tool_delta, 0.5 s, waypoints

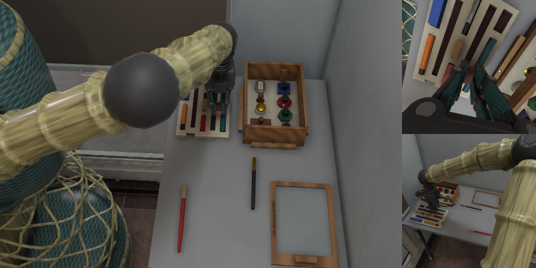R 35 1018 909, 0 100 -1, 100 0 8, 17. Camera 1074, -1 78 62, 100 1 0

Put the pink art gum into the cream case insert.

R601531504499501516497
